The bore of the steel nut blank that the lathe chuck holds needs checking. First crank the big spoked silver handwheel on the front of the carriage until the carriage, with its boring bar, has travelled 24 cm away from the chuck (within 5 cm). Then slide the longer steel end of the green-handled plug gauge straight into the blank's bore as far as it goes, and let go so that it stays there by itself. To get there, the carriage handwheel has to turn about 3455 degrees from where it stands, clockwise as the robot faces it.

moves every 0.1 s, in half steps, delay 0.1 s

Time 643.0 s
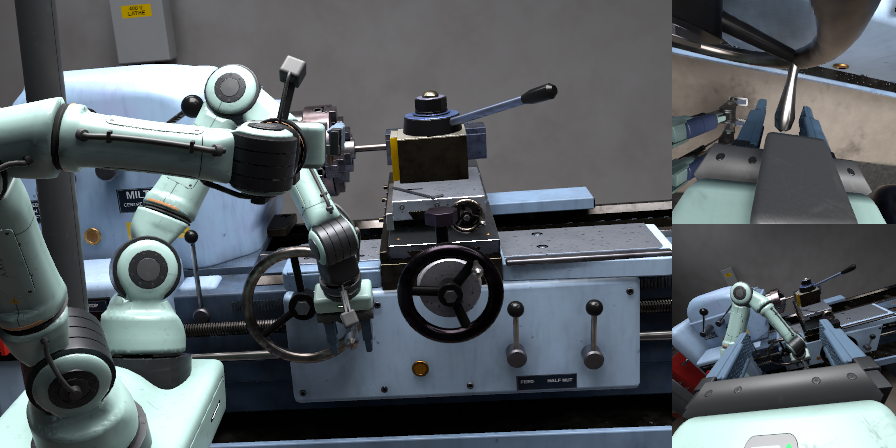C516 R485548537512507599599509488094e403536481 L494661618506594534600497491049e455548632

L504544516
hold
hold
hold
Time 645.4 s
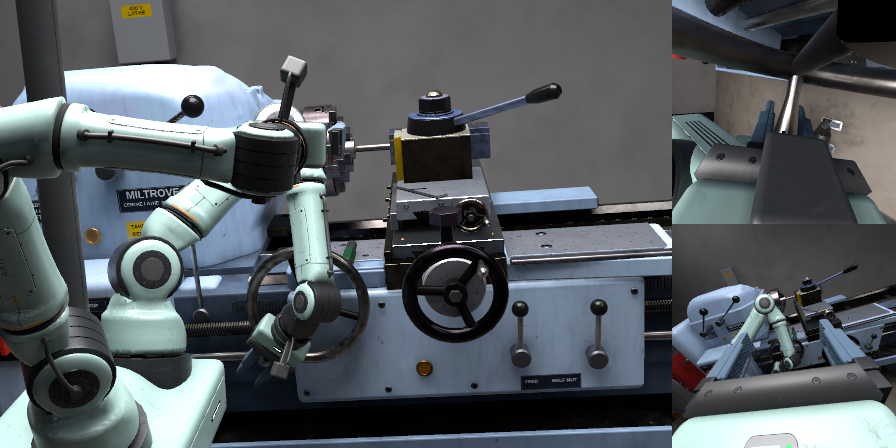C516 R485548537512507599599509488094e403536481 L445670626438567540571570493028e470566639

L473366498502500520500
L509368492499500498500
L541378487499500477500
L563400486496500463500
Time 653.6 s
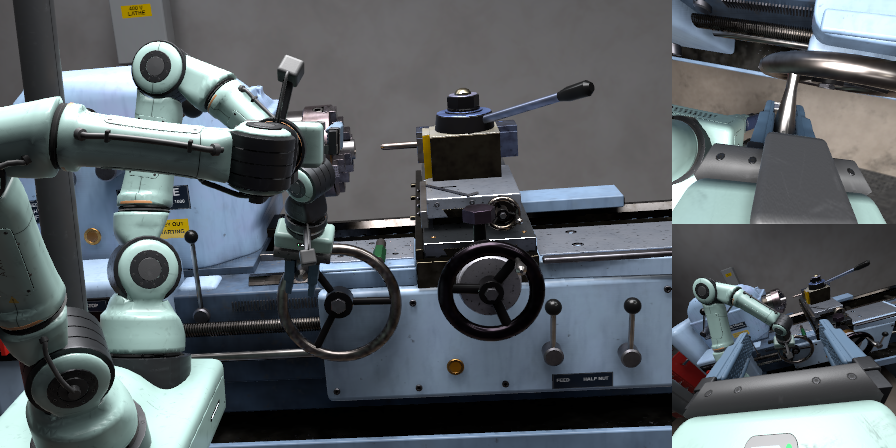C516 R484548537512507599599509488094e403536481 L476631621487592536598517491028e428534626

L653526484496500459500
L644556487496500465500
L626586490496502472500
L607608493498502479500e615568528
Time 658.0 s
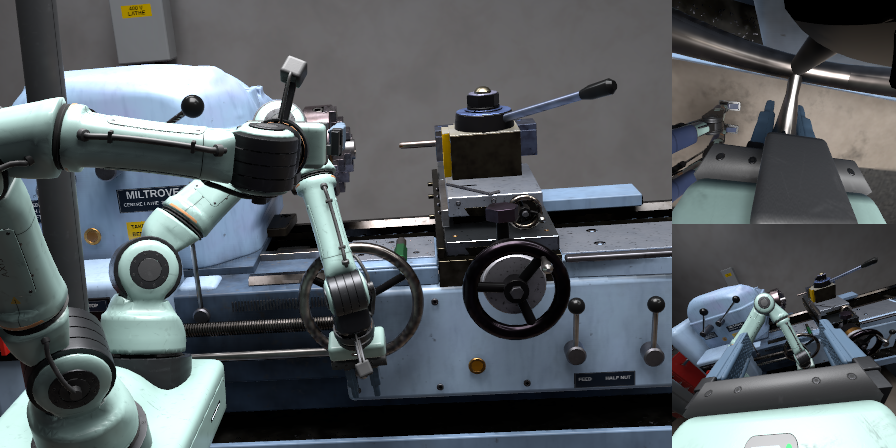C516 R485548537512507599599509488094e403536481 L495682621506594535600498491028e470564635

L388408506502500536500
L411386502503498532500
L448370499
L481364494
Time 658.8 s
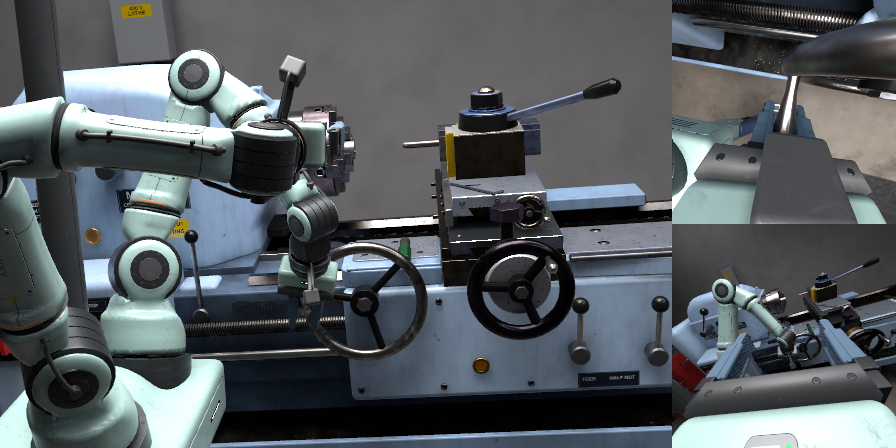C516 R484548537512507599599509488094e403536481 L475646622485592536598519491028e439539630

L614418482496500463500
L613444484497500468500
L585470488498500479500
hold
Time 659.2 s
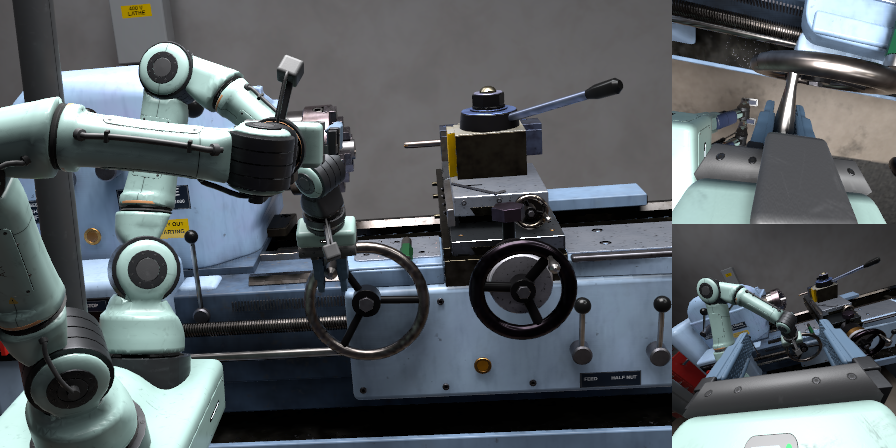C516 R484548537512507599599509488094e403536481 L490630620503594534600500491028e432535627

L523500494
hold
hold
L552504493499500489500
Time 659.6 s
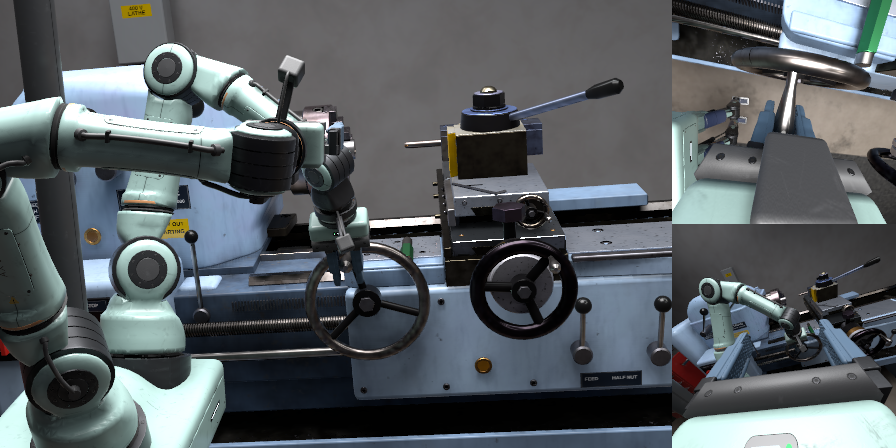C516 R484548537512507599599509488094e403536481 L495628619507594534599496491028e433536627

L593508490498500480500
L629528487495500474500
L638554487495500474500e600552522
L628582491497500476500e608562522
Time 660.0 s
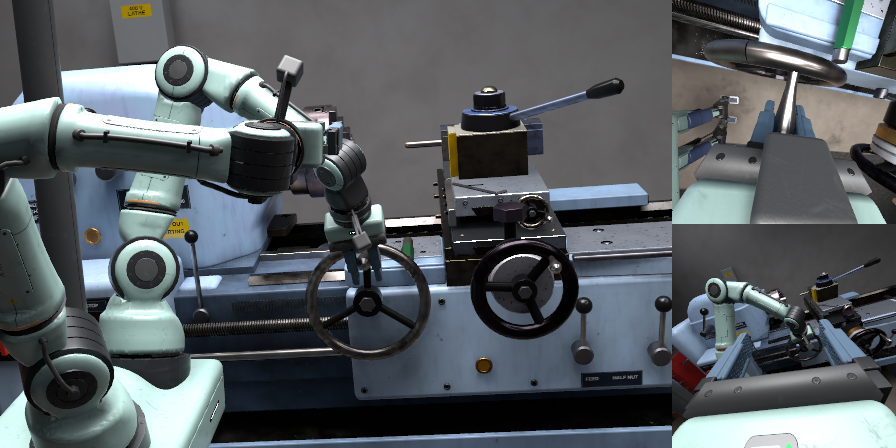C516 R484548537512507599599509488094e403536481 L503628619512593534599490491028e439538628

L611604494496500478500e607570520
L585622496496500484500
L561638500497500489500
L528648504
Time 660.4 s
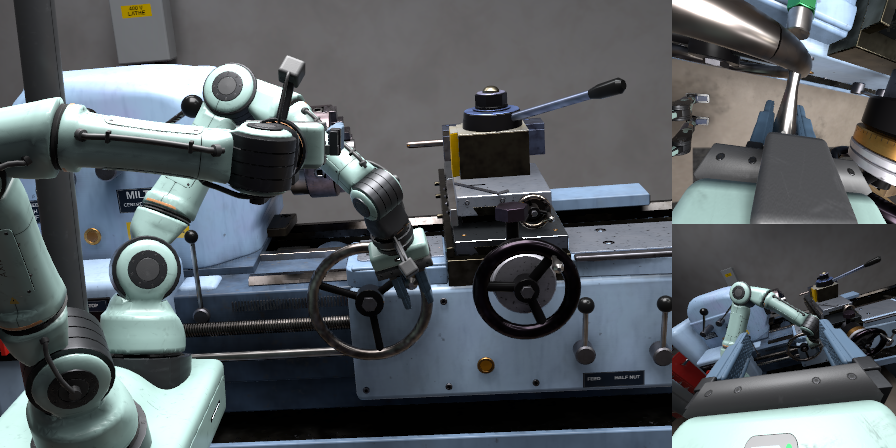C516 R484548537512507599599509488094e403536481 L526642617526591532596475491029e457549631

L498652508498500499500
L462644509498498506500
L431634513501498511500e544562513
L399612515502498515500
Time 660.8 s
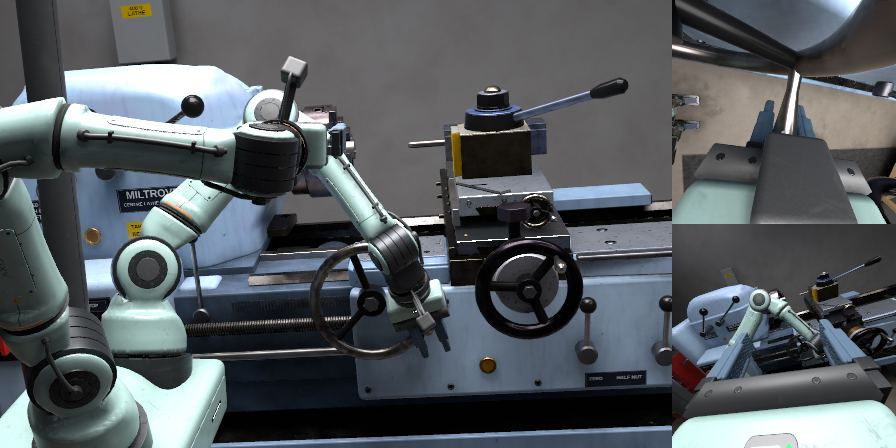C516 R485548537512507599599510488094e403536481 L530666617527591532596475490029e470561631

L374588514501498519500
L358552513501498523500
L352520512501500525500
L355484510502500528500
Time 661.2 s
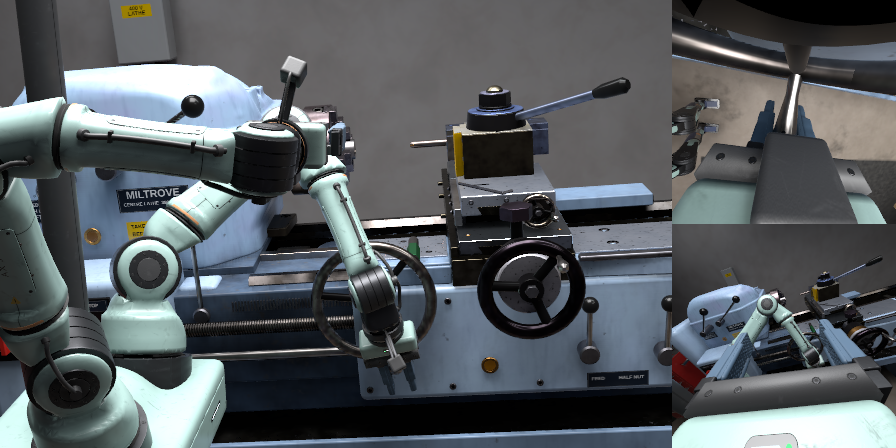C516 R485548537512507599599509488094e403536481 L511682620516593533599487491028e473567634

L362452508502500528500
L379422507502500528500
L401398503500500527500
L433380501500500521500
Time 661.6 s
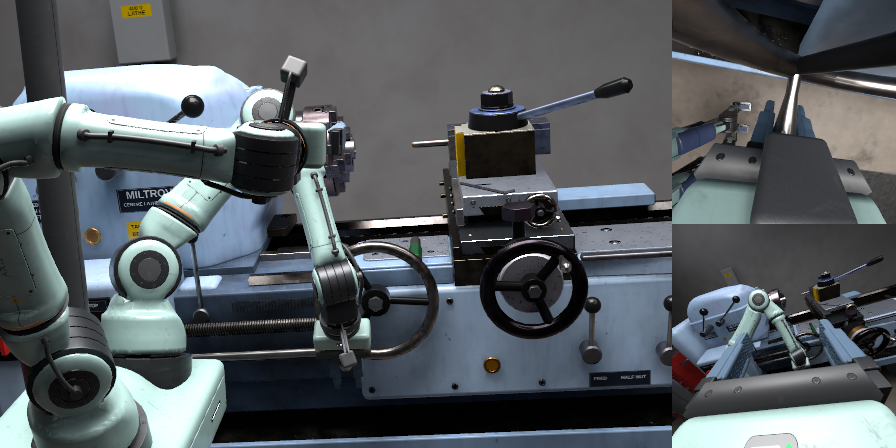C516 R485548537512507599599509488094e403536481 L488676622500594535600503491028e465557634

L463368497
L500364494500500500500
L530366490499498489500
L560374487498500480500
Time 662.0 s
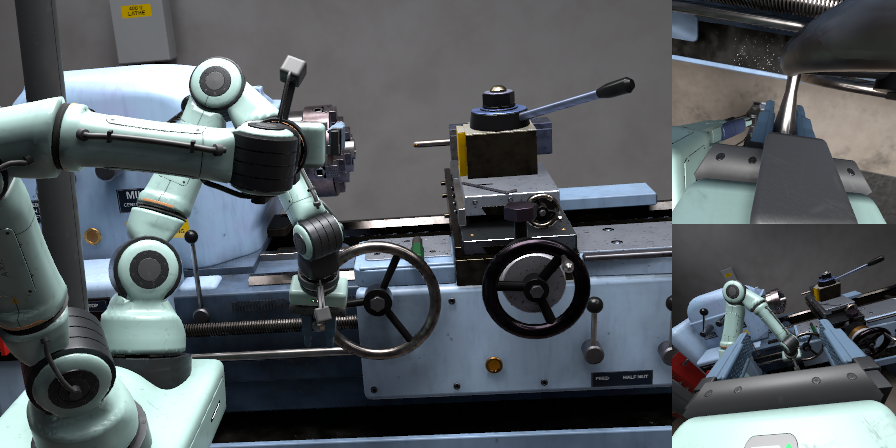C516 R485548537512507599599509488094e403536481 L480657622492593535599513491028e446542631

L588386485496500472500
L614404482497500468500
L635426482497500468500
L649458483497500468500
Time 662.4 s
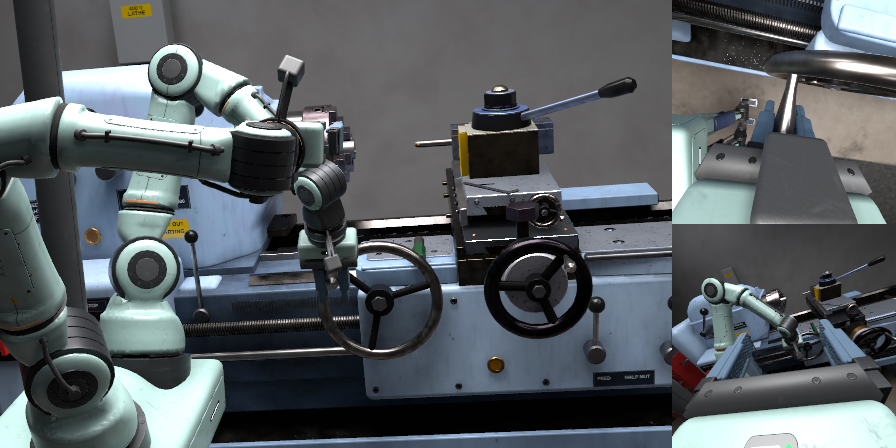C516 R484548537512507599599509488094e403536481 L488636620501594534600502491028e434536627

L658492483497500468500e581536516
L653528486497500470500
L644558487496500472500
L624586492497500476500
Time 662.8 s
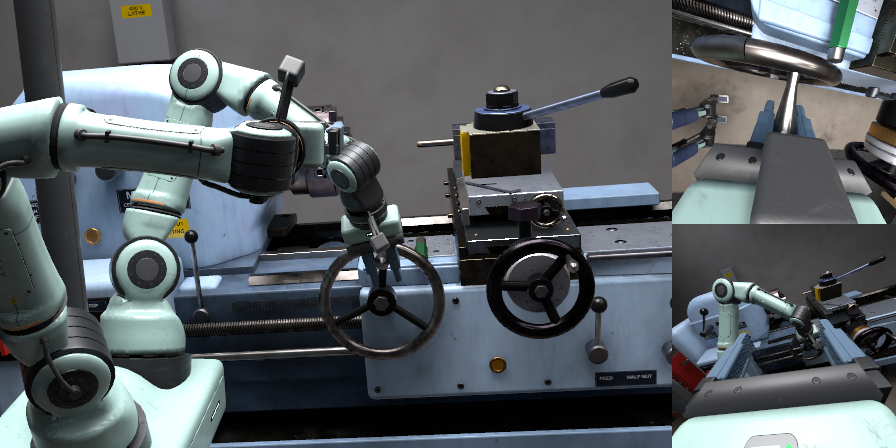C516 R484548537512507599599509488094e403536481 L511629618517593534598485491028e445541629

L606608495498500479500
L578628497498500485500
L552640501497500491500
L520648504e574578506
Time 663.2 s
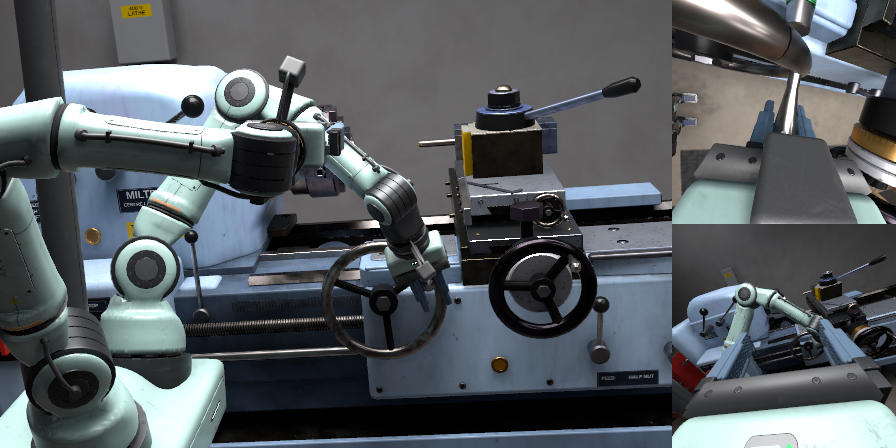C516 R485548537512507599599509488094e403536481 L534644616531589533595471491029e461551630

L488650507498500501500e562576508
L450644512500498506500e547566510
L419630513501498511500e534552510
L391604515501498517500
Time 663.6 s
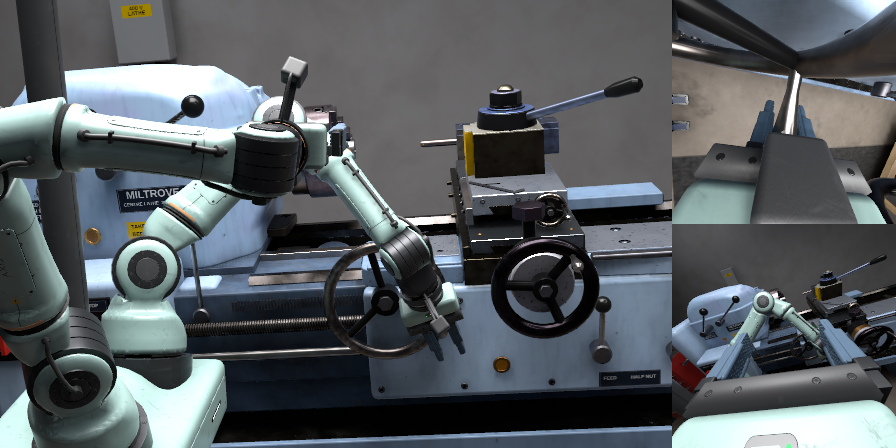C516 R485548537512507599599510488094e403536481 L535668617530590532595472491028e473564631

L373576512500500521500
L361544512501500525500
L354510512501500525500
L357474511503500526500
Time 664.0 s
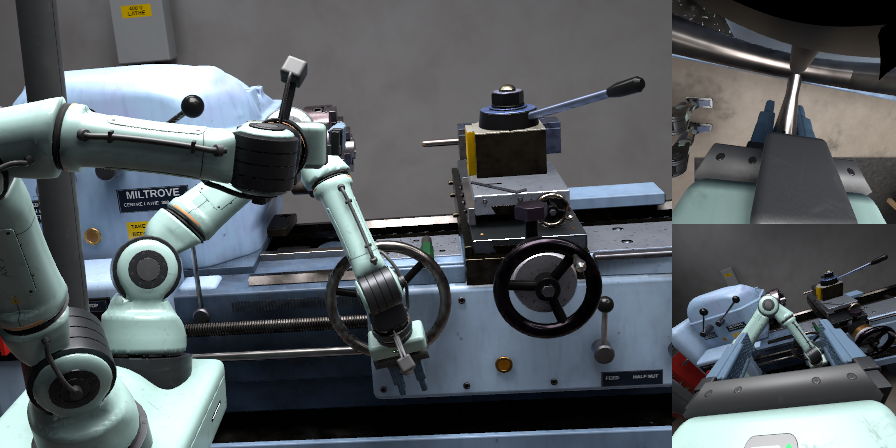C516 R485548537512507599599509488094e403536481 L516682619519593533598483491028e474567633

L367442510503498524500
L389412506502500521500
L413390503501500517500
L446376498500500513500
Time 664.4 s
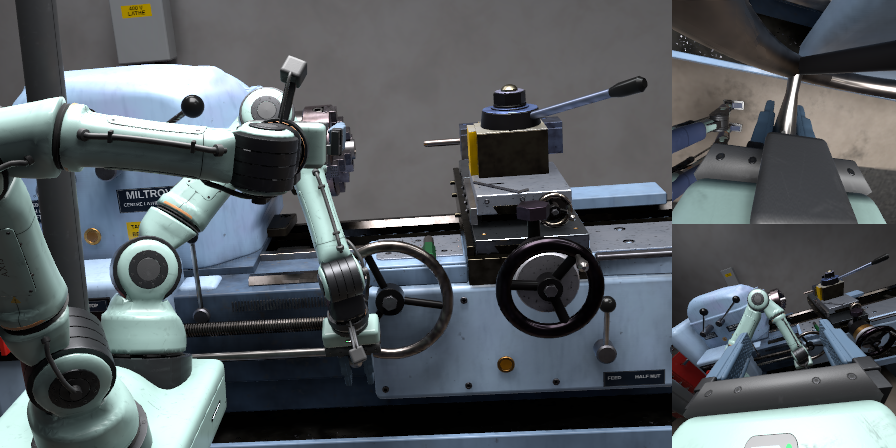C516 R485548537512507599599509488094e403536481 L494674621505594534600498491028e465556633

L476366495
L511364493499500498500
L539366489497500489500
L571376486497500482500
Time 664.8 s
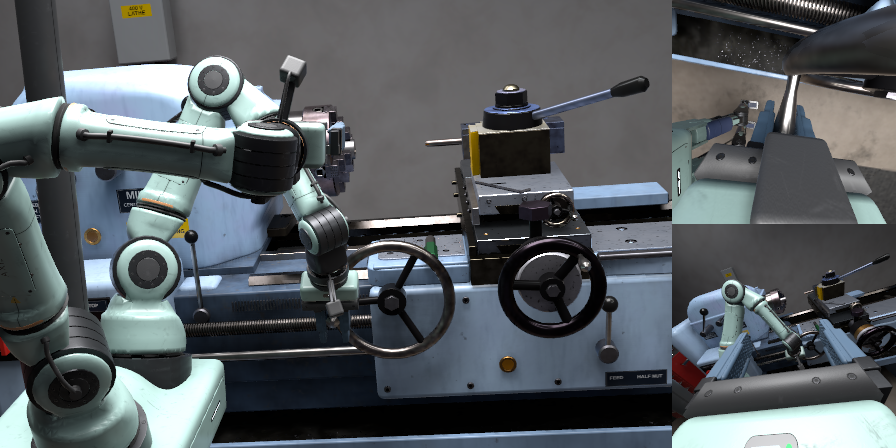C516 R485548537512507599599509488094e403536481 L487652621500594535599504491028e446542630

L597390483498500479500
L622412483498500472500
L643438483497498470500
L653474484497500470500e568532510
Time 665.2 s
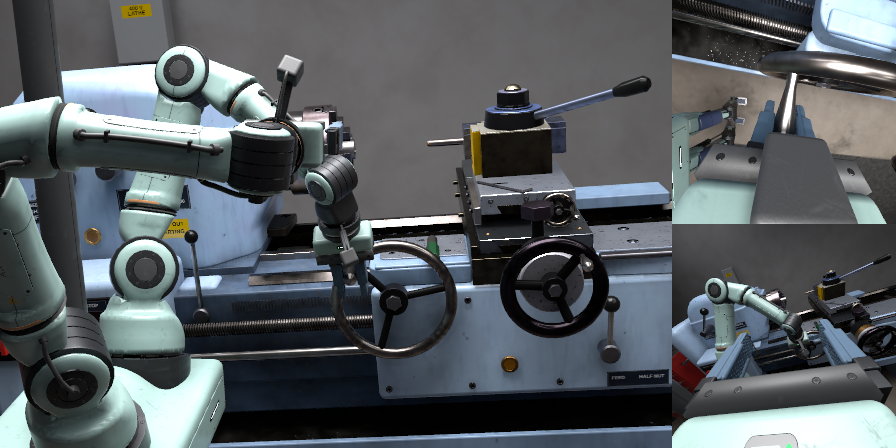C516 R484548537512507599599509488094e403536481 L497634619508594534599495491028e438537628

L657508485497500470500
L650544489497502470500
L636570491497500474500
L617596494496500478500
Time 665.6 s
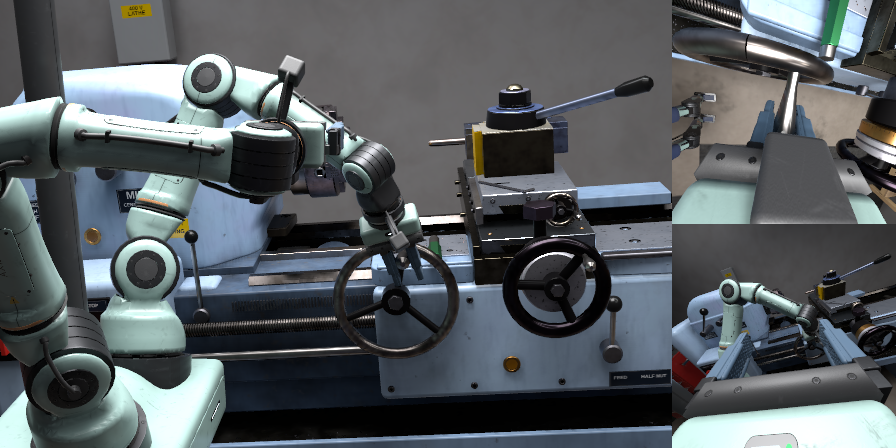C516 R484548537512507599599509488094e403536481 L524630617525591533597476491028e450543629

L597616496497500482500
L569634500498500487500e587580501
L541644502e579582503
L506650506499498498500
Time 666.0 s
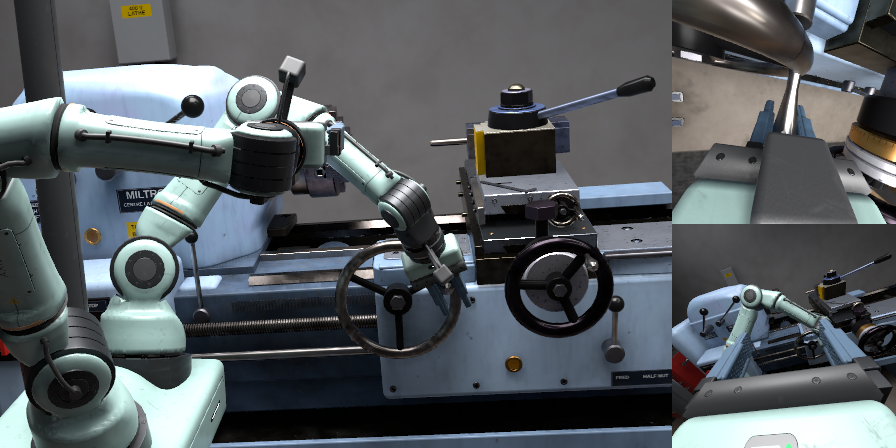C516 R485548537512507599599509488094e403536481 L542646616535588531594466491029e466555629

L474648509499498504500
L440638513500498508500
L410620514500498513500
L398590513502500515500
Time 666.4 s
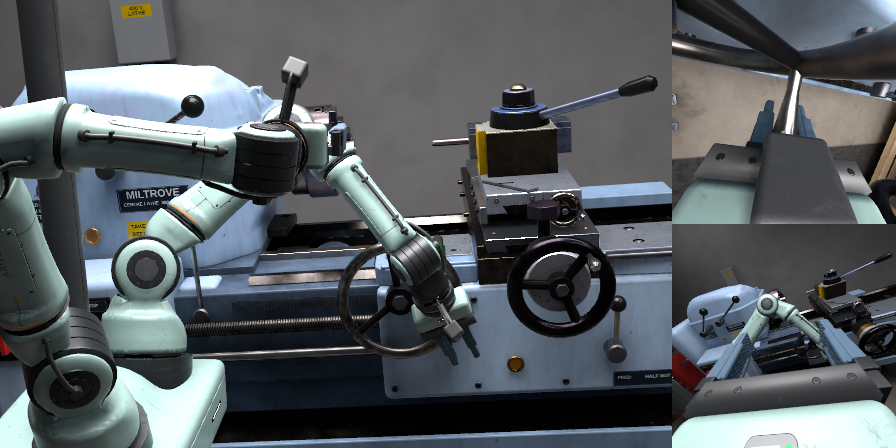C516 R485548537512507599599510488094e403536481 L541670616533589532594468491028e476567629

L398562511502500515500
L429536508501500511500
L460520502
hold
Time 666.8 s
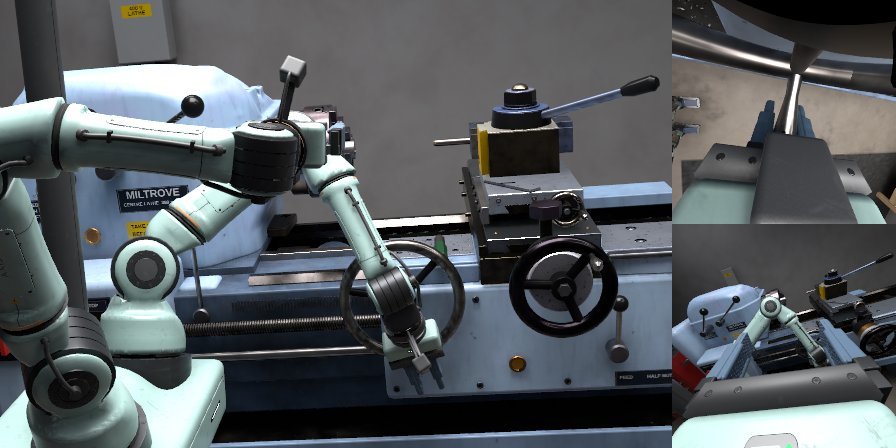C516 R485548537512507599599509488094e403536481 L526682618525591533597477491028e477569630

L494508500
hold
L489508501
L455506503500500506500
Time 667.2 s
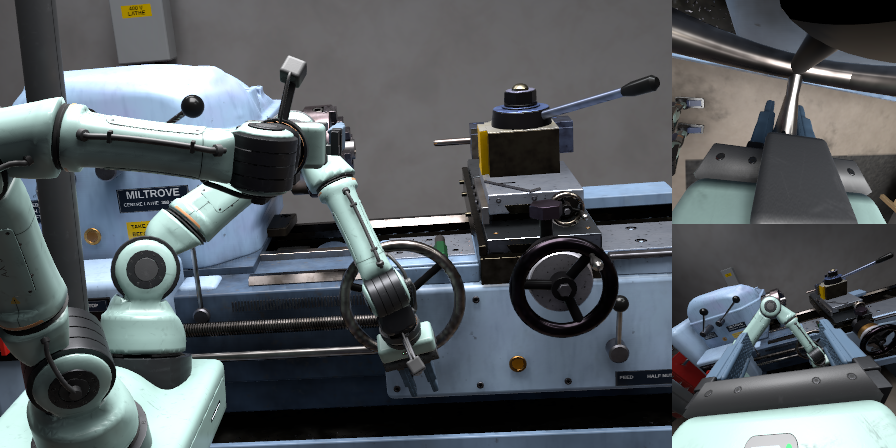C516 R485548537512507599599509488094e403536481 L524682618524591533597478491028e476569630

L417502506500500515500
L383480508502498521500
L372454507502498521500e445442515
L384422504501500519500
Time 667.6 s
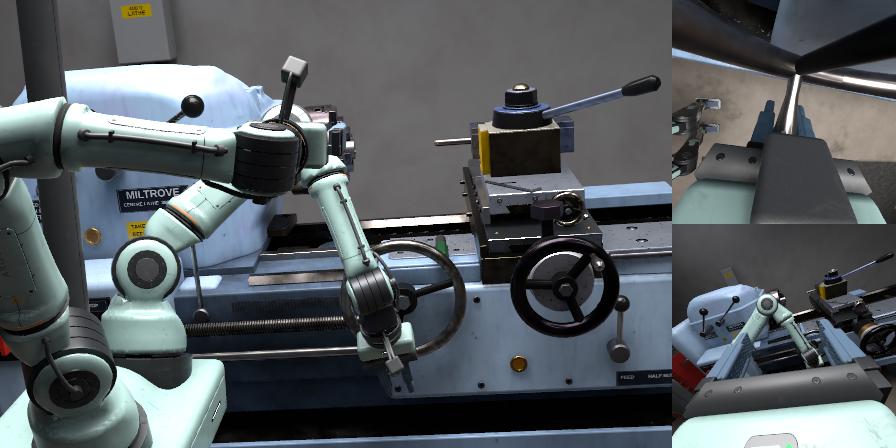C516 R485548537512507599599510488094e403536481 L513682620517593533598485491028e474566631

L403400504501500517500
L433382501500500513500
L461370499
L494364494
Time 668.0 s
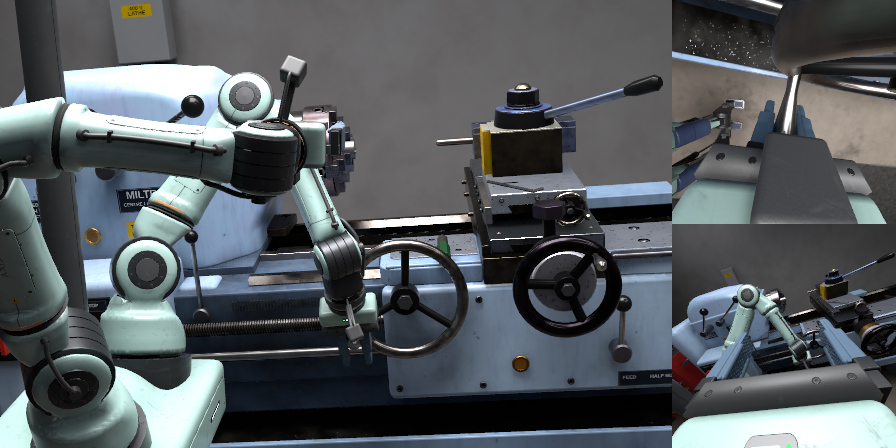C516 R485548537512507599599509488094e403536481 L496666620507594534599496491028e459551632

L524362490499500496500
L556370488499500489500
L584380484497500482500
L614402482497500476500
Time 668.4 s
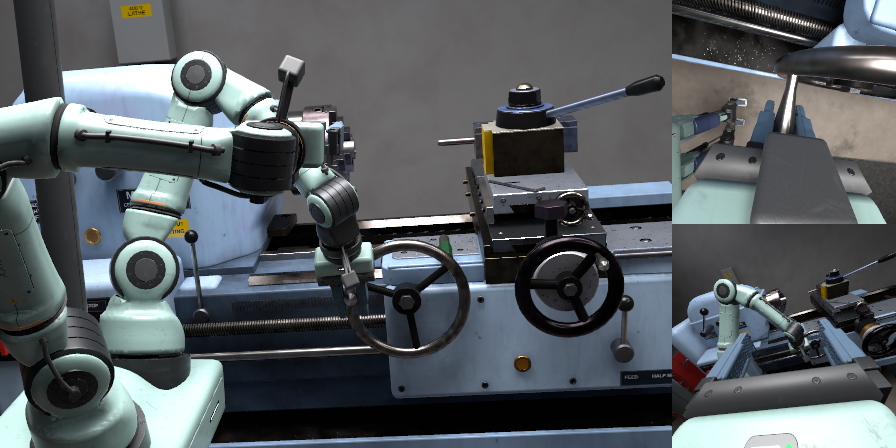C516 R484548537512507599599509488094e403536481 L497641620508594534599495491028e443540629

L637426483496500472500
L653460484497500470500
L657492485497500470500
L652528488499500470500e594554506
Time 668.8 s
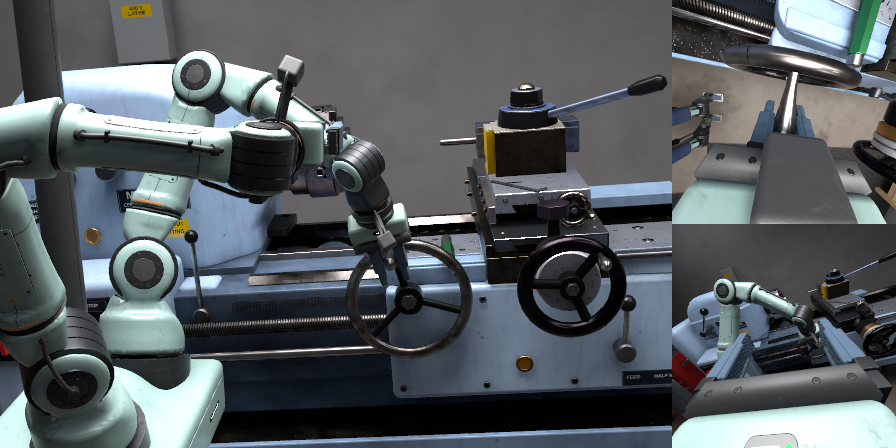C516 R484548537512507599599509488094e403536481 L518628617522592532598480491028e444540628

L643558489498500472500
L628586491497502476500
L609608493496500480500
L582628498498500485500
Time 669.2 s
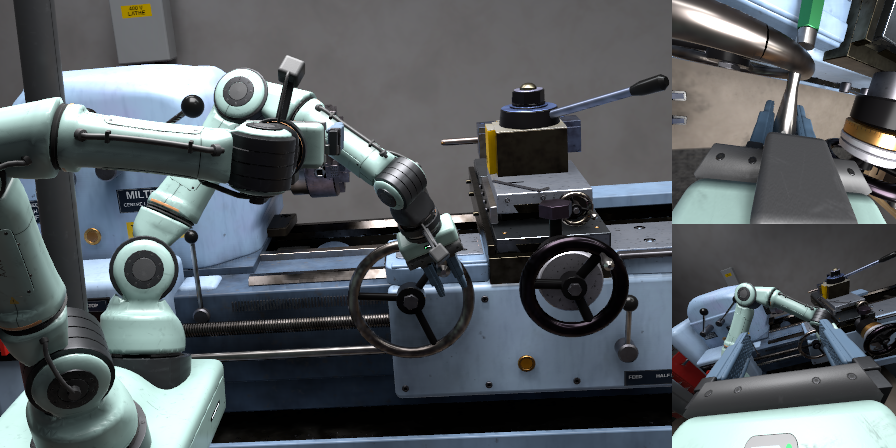C516 R484548537512507599599509488094e403536481 L541637615535588532593466491028e460549628

L554640502499500489500
L522648504499500496500
L489652509500500500500e554572502
L452644513500498506500e539562508
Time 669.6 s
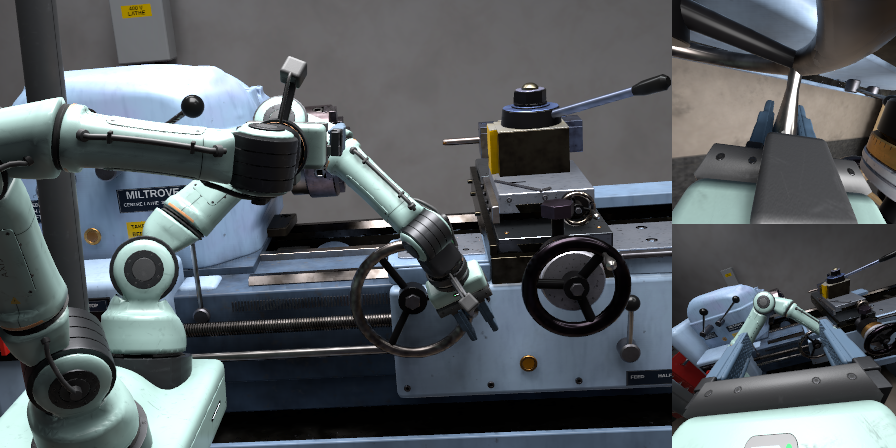C516 R485548537512507599599510488094e403536481 L551658615540586531592461491029e473562627

L421630514500498513500
L389602514501498517500
L370574515501500519500
L358540513501500523500
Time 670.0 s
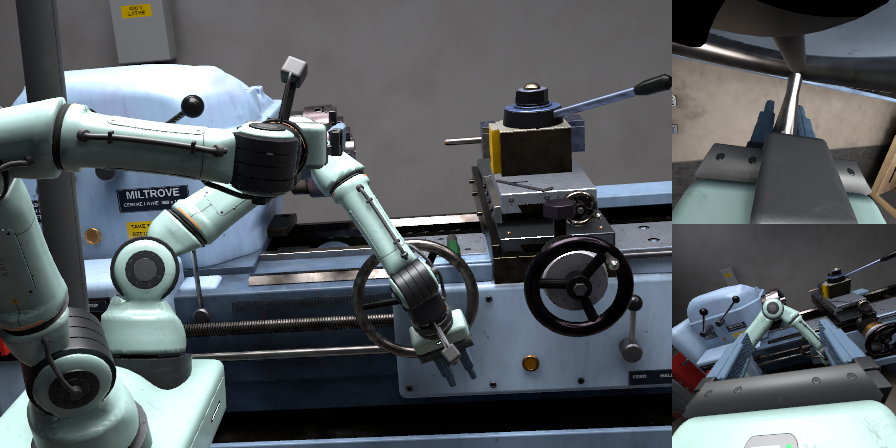C516 R485548537512507599599509488094e403536481 L538679617532589532595469491028e479571628

L354508512503500526500
L359470510503500526500
L370440509501500523500
L392408505501498517500
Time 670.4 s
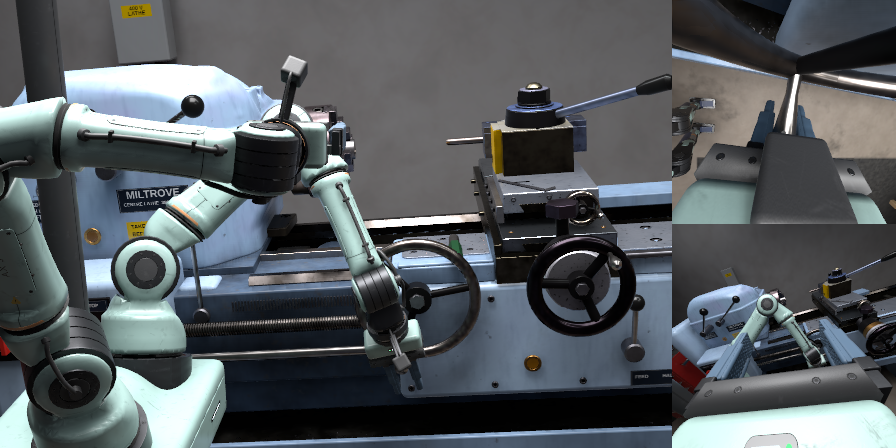C516 R485548537512507599599509488094e403536481 L514680619518593533598484491028e474565630

L418386500500500513500
L449372497
L479364494
L511362491499500498500
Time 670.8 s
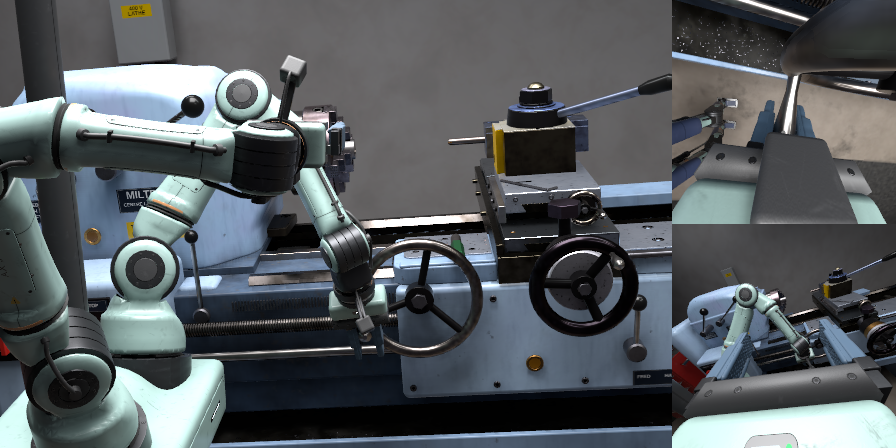C516 R485548537512507599599509488094e403536481 L501660620511594534599492491028e459550630

L539366489500500494500
L571376486498500487500
L597388483498500480500
L624414483497500474500e517508499
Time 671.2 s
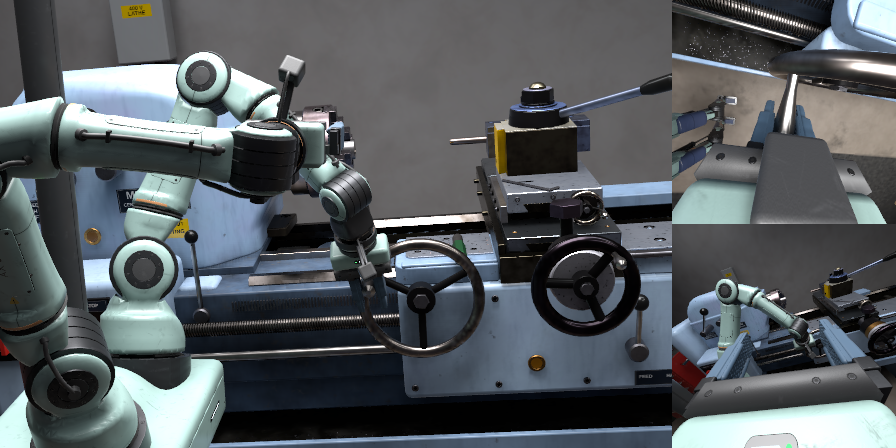C516 R484548537512507599599509488094e403536481 L506638619514593533599489491028e445541628

L643440483498500472500
L653478484497500470500
L657510487497500470500
L650548489497500470500
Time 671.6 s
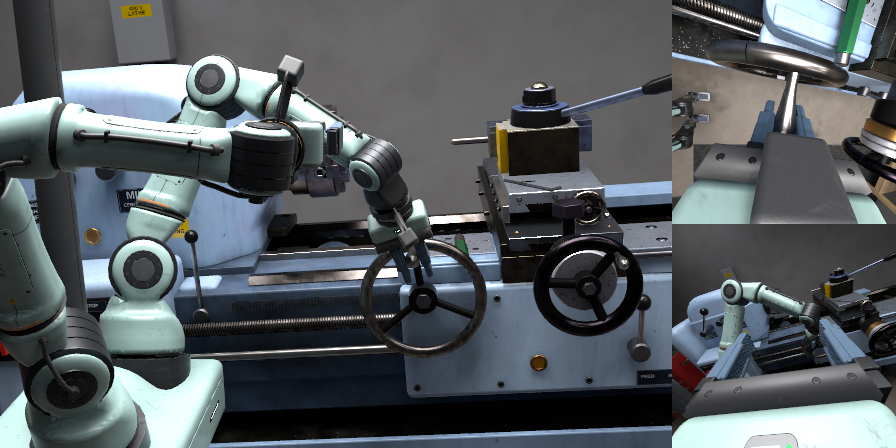C516 R484548537512507599599509488094e403536481 L528628616528591532596474491028e449543628

L636574491497500474500
L617600494498502479500
L595620497499500483500e588582493
L566636501498500487500e579584495
